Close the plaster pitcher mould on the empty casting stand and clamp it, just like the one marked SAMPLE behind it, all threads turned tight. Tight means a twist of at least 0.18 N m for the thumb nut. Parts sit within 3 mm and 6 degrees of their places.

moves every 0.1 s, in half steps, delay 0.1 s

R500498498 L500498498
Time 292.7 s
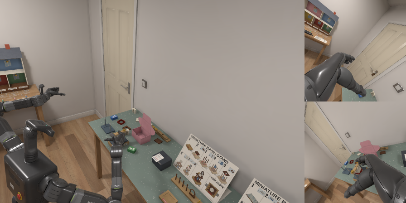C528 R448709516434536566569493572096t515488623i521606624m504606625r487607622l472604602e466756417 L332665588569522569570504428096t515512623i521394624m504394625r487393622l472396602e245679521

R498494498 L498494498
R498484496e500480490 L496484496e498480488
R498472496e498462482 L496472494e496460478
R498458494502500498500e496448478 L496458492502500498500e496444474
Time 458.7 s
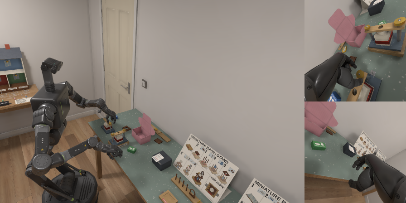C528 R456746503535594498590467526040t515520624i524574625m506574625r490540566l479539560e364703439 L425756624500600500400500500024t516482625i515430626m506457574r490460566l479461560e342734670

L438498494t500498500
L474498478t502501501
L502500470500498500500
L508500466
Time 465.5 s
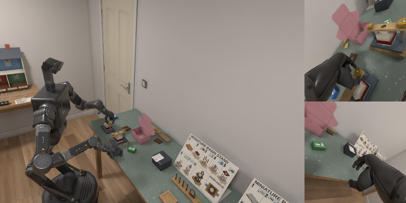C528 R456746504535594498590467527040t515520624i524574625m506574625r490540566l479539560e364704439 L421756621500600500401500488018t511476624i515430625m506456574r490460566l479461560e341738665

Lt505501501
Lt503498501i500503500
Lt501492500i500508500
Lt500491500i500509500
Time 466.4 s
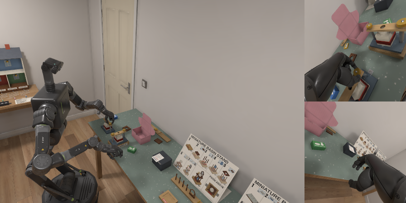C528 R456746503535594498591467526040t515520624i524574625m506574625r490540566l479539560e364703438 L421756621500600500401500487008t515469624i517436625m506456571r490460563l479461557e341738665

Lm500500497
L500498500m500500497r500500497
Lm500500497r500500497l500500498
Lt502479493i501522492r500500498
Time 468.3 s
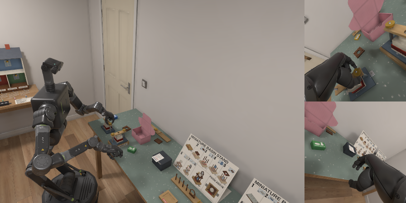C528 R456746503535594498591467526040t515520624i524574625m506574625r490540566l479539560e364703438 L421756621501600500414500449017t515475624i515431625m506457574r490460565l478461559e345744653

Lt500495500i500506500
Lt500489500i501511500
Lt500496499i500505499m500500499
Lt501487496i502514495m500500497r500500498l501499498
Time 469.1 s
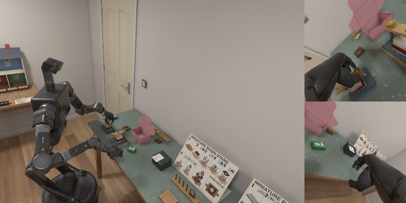C528 R456746503535594498591467526040t515520624i524574625m506574625r490540566l479539560e364703438 L421756621500600500414500449009t515470623i516435625m507457571r490460563l479460557e345744653

L500496500500540500500m500500497l500500498
L500498500500544500500t505472489m500500497r500500497l500500498
L500498502500542500500t504476491i501525490m500500497l500499498
L500498502498542500500t503479493i501522492m500500497r500499497l500499498
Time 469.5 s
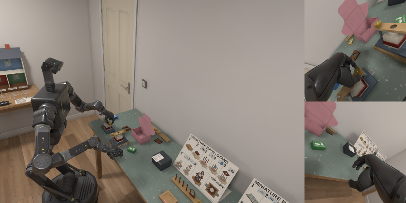C528 R456746503535594498591467526040t515520624i524574625m506574625r490540566l479539560e364703439 L421756621500600501404500473008t516469623i518436625m507456567r490460560l479460554e343740661

L500498504498540500500t502476491i503524491m500500497l500499498
L500498504498536498500t502475490i505526490m500499498r500499498l500499498
L500498502500532498500t500473489i505527488m500499498r500499498l500499498
L500498500500530500500t498472489i505529488m500499499
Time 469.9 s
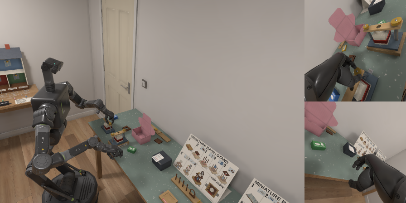C528 R456746503535594498591467526040t515520624i524574625m506574625r490540566l479539560e364703438 L421756622500600500400500500008t520469624i517436625m507456564r490459557l478458552e340736668

L500498500500528500500i502529487r500499499
L500498500500526500500r499498499
L500498500500524500500
L500498502498524500500
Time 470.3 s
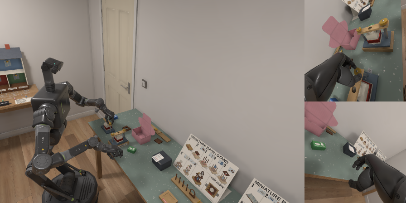C528 R456746503535594498591467526040t515520624i524574625m506574625r490540566l479539560e364703439 L421756621500600501402500519008t521469624i515436625m507455563r490457556l478458551e339732673

L500498500498524500500t494473488
L500498500500524500500
L500498500500522500500
L500498500500524500500t492473488
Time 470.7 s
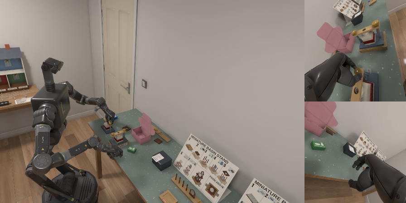C528 R456746503535594498591467526040t515520624i524574625m506574625r490540566l479539560e364703439 L422756622500600501406500534008t523468623i515435625m507455563r489457555l478458551e339729677

L500498500500524500500
L500498500500524500500t491473489
L500498500498518500500
Lt490473489i506530487
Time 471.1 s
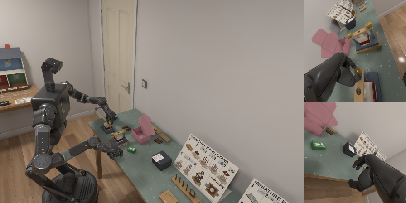C528 R456746503535594498591467526040t515520624i524574625m506574625r490540566l479539560e364703439 L422756622500600500413500548008t523468623i515436625m507455563r489457555l478458551e340726679

hold
Lt489473488
L500498500500500500500
hold
Lt488473488
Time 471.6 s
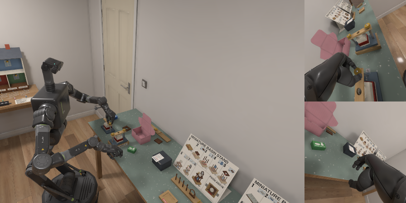C528 R456746503535594498591467526040t515520624i524574625m506574625r490540566l479539560e364703439 L422756622500600500413500549008t522469624i515436625m507455563r489457555l478458551e340726680

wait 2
Lt493475490i505528488
Lt495489496i503513496
Lt500501500i500499500
hold
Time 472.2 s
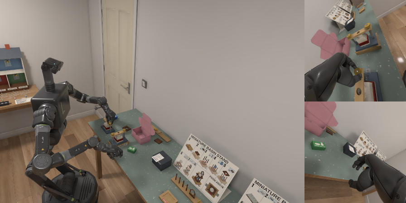C528 R456746503535594498591467526040t515520624i524574625m506574625r490540566l479539560e364703439 L422756622500600500413500549009t522469624i516435625m507455563r489457555l478458551e340726680

Lt499501500i499498500
Lt499501500i500498500
Lt499503500i500497500
Lt495507500i500495500m500501505r500502504l501502503
Lt494507500i500497500m500502507l500501503
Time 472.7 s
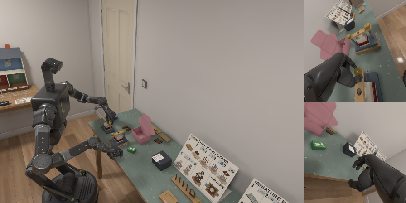C528 R456746503535594498591467526040t515520624i524574625m506574625r490540566l479539560e364703438 L422756621500600500413500550013t522472624i515432625m507455563r489457555l478458551e340726680

Lt494504500m500501509r500502507l500501504
Lr500500504l500501502
Lm500500502r500500502l501502504
Lm500500502r500500502
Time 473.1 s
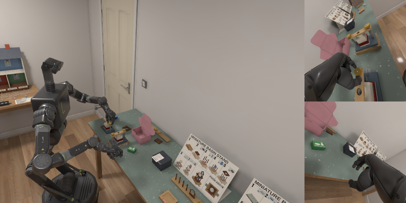C528 R456746503535594498591467526040t515520624i524574625m506574625r490540566l479539560e364703439 L422756621500600500413500550020t516478624i515429625m507457572r490459562l478460555e340726680

Ll501501503
Lr500500502
Lr500500502l500500502
L498486500
L498468500t499501500i500499500
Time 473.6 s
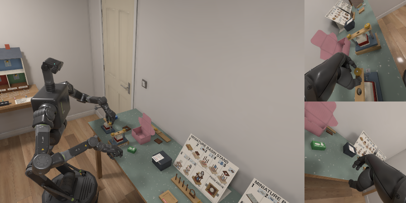C528 R456746503535594498591467526040t515520624i524574625m506574625r490540566l479539560e364703439 L422756622500600500413500550020t515478624i515429625m507457574r490459565l479461559e340726680

L500448502500496492500r500501501
L500436502500490480500i500499500
L504430506500486472500
L510432512500484468500
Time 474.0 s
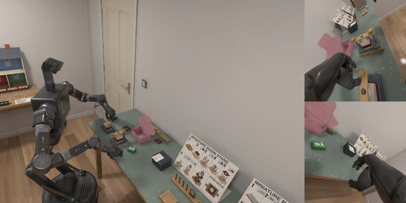C528 R456746503535594498591467526040t515520624i524574625m506574625r490540566l479539560e364703439 L422747622507600500412506547021t515479624i515428625m507457574r490460566l478461560e341724681

L522450520500484470500
L532478526500486474500
L530500524500490480500
L522508518500492486500
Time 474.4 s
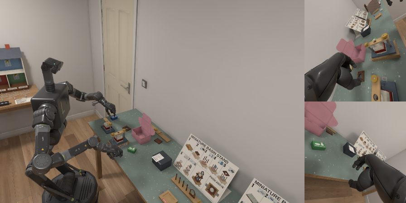C528 R456746503535594498590467526040t515520624i524574625m506574625r490540566l479539560e364703439 L427737625527596502411524538022t515479624i515427625m507457574r490460566l478461560e337724682

L510508508
hold
L500500502500500498500
hold
